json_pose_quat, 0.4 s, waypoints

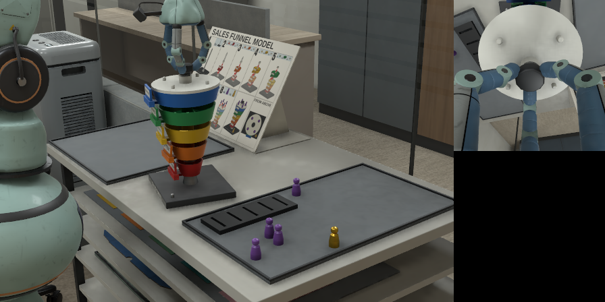R 364 42 1072, 0 -1 -100, 73 69 0, 28, tips 0 -21 146, 20 11 146, -19 11 146. Base. Camera -327 -1188 1389, 51 79 -34, 83 -55 -3
{"arm": {"position": [0.364, 0.042, 1.072], "rotation": [0.003, 0.395, 0.919, -0.004], "gripper": 0.028, "thumb": [0.000, -0.021, 0.146], "index": [0.020, 0.011, 0.146], "middle": [-0.019, 0.011, 0.146]}, "base": [0.000, 0.000, 0.000]}

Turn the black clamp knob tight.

{"arm": {"rotation": [0.002, 0.772, 0.636, -0.005], "gripper": 0.013, "thumb": [0.000, 0.006, 0.130], "index": [-0.015, -0.007, 0.121], "middle": [0.016, -0.009, 0.120]}}
